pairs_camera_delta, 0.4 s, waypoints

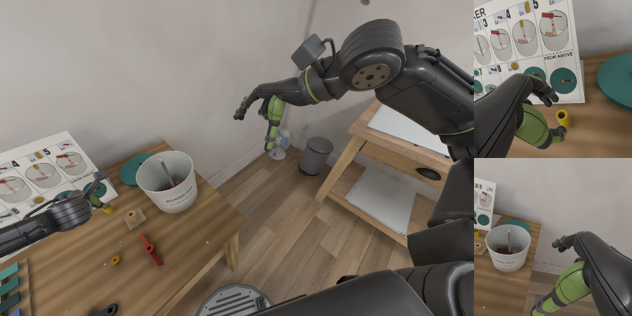R 37 -65 380, -38 71 59, -51 -69 51, 96, tips 15 -12 123, 24 105 124, 6 106 125, -10 40 66, -22 39 59. L -482 157 582, -2 40 92, 93 34 -13, 41, tips 14 -19 124, 23 -75 125, 7 -75 125, -10 -40 66, -21 -39 59. Base. Camera 622, 0 -70 -71

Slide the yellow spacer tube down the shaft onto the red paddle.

R: position x=+0 y=+0 z=+0 thumb thumb_x=+0 thumb_y=+0 thumb_z=+0 index index_x=-1 index_y=+0 index_z=+0 ring ring_x=+0 ring_y=+0 ring_z=+0 little little_x=+0 little_y=+0 little_z=+0 | L: position x=-18 y=+19 z=+37 grip=-5 thumb thumb_x=+1 thumb_y=-2 thumb_z=+0 index index_x=+0 index_y=+3 index_z=+0 middle middle_x=+0 middle_y=+2 middle_z=+0 little little_x=+0 little_y=+1 little_z=+0 | base forward=+0 left=+0 turn_left=+0.0
